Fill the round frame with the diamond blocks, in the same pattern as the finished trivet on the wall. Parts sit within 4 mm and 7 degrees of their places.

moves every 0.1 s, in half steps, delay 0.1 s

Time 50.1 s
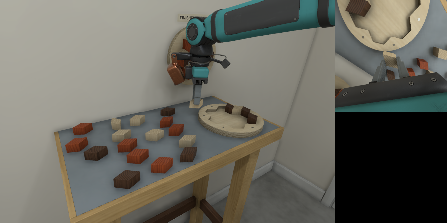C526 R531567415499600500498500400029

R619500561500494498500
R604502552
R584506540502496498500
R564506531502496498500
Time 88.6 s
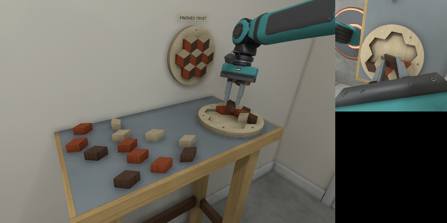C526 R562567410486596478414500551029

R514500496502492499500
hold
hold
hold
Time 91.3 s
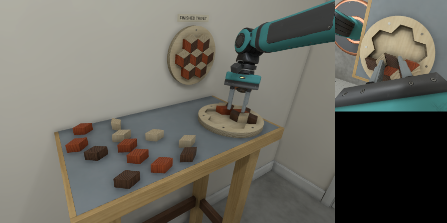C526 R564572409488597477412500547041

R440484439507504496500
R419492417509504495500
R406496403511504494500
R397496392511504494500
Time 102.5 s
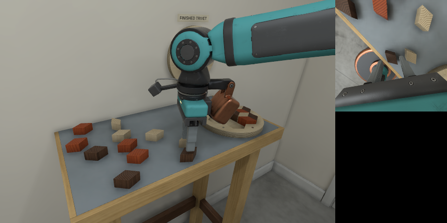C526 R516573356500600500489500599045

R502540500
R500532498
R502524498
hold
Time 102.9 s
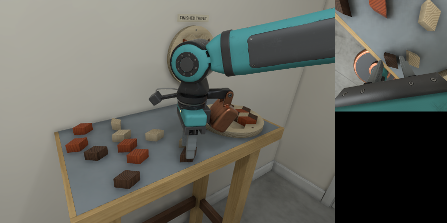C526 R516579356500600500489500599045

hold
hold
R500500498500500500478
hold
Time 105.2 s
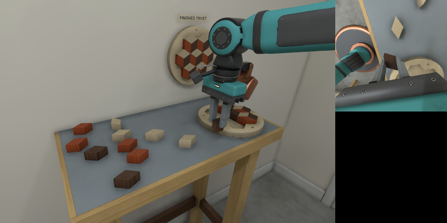C526 R541568376499600499443500582029

R596498575503444497500
R589500569503448497500
R578502561503454497500
R563506549502464499500
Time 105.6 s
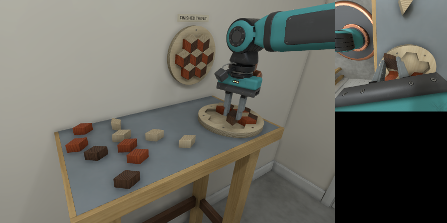C526 R556568388500600499420500560029

R548506537502474499500
R532506524502482499500
R520504514
hold
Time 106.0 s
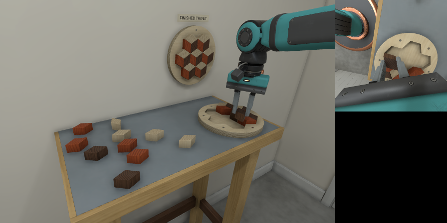C526 R563569394500600500413500549029

hold
hold
hold
R501504497
R501508497
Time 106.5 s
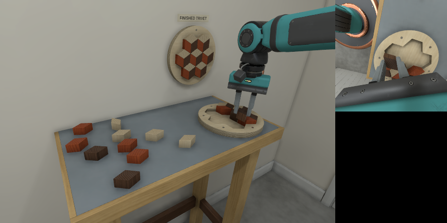C526 R564569395500600500412500547029

R501516497
R501520497
R502522499
R504522500
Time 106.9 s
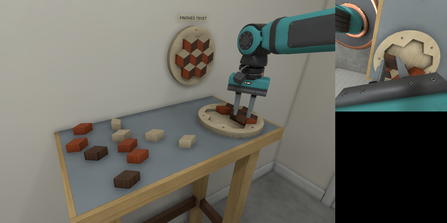C526 R564571394500600500412500547029

R504520500
R504518500
R504518498500498500500
R503518496
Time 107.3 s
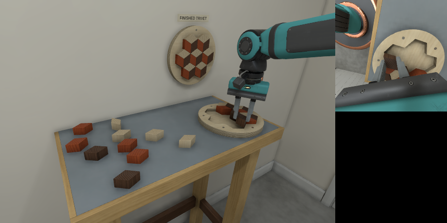C526 R565575395500600500412500547029

R503514496
R501512497500500500510
R501506497500500500509
hold
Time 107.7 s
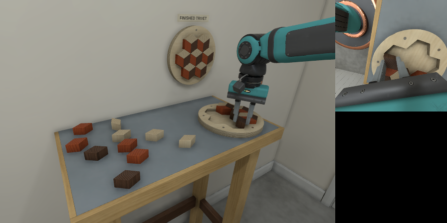C526 R565577395500600500411500547030

hold
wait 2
R501486497
R499474498
R493460495
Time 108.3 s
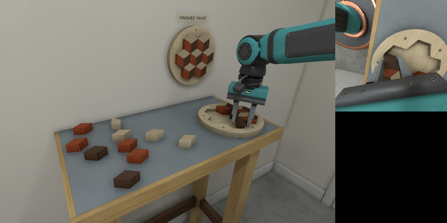C526 R565577395500600500412500547038

R481454490500500500507
R459460479500502500500
R437470466
R408484451
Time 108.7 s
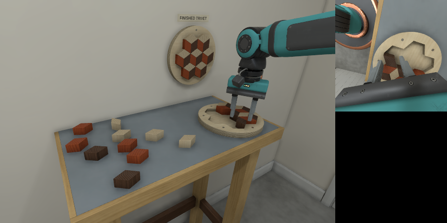C526 R562571393500600500412500547045

R389492441500502500500
R374496436501504502500
R371498433
R370498434499504503500
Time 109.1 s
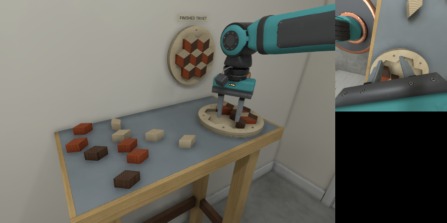C526 R548570386501600500412501548045

R374500435
R386504440498504501500
R400508446
R422508457
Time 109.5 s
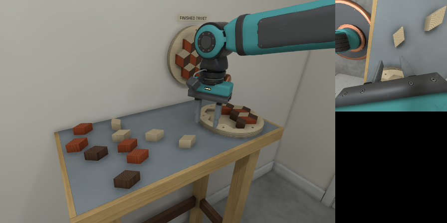C526 R528570376501600501413500550045

R443510469
R463508480
R479506487
hold
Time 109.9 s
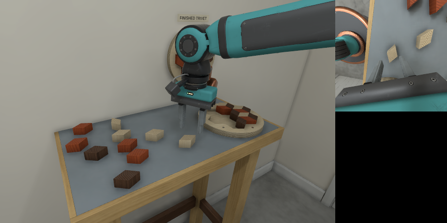C526 R519572372501600500414500550045

hold
hold
hold
R500510500
R500522500
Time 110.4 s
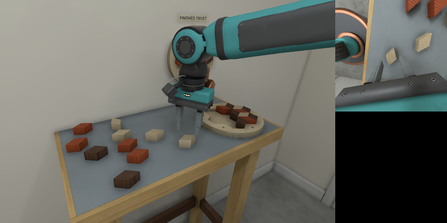C526 R518572371500600500414500550045

R500534500
R502536499
R502530499
R502522499
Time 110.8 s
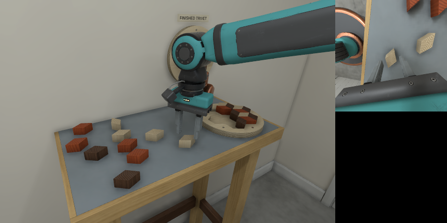C526 R518576371500600500414500550045

hold
hold
hold
R502498499500500500478
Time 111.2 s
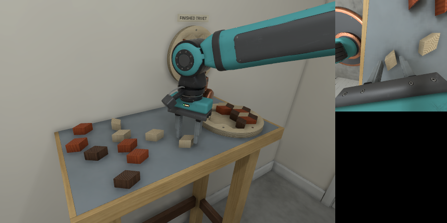C526 R518579371500600500414500550045

hold
hold
hold
hold
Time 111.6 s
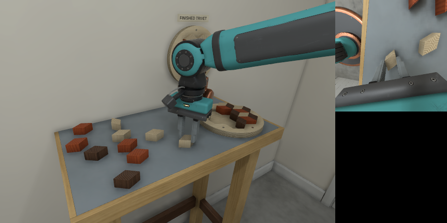C526 R518579371500600500414500550029

hold
R501482497
R502466499
R505444501
R512432509
R527436526
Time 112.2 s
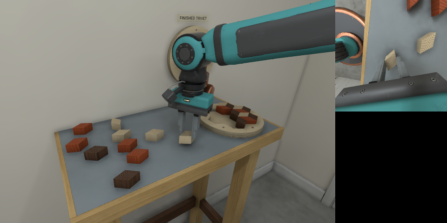C526 R518575371500600500414500550029

R546450547
R570470572500498500500
R589484594
R604492606
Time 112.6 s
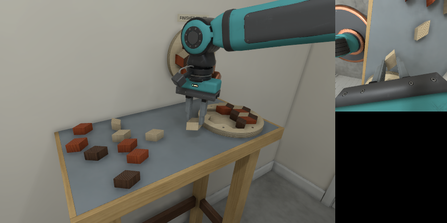C526 R525567379500600499413500550029

R610496614502498499500
R613498617502496499500
R612500616
R605502608
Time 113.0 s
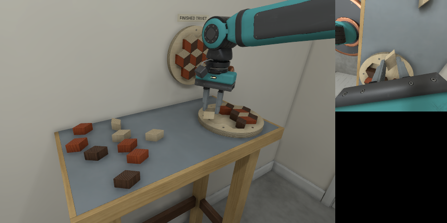C526 R540567395499600499413500549029

R595502596
R578504578504498498500
R560506558
R539506538
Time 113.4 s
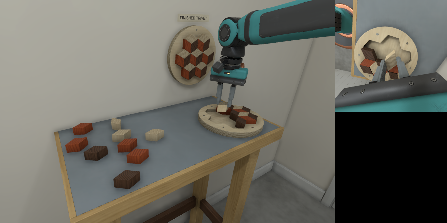C526 R554567410499600499412500548029

R523504522
hold
hold
hold
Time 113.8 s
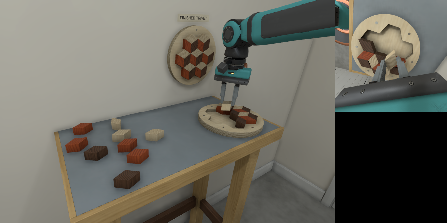C526 R557568413500600500412500548029

hold
R500504500
R500510500
R499518498
R501522497
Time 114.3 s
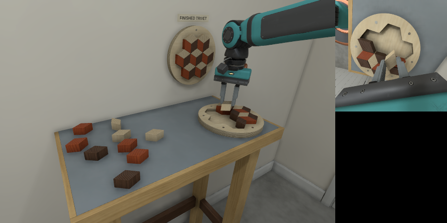C526 R557569414500600500412500547029

R504524500
R508522502
R508520502
R507516501
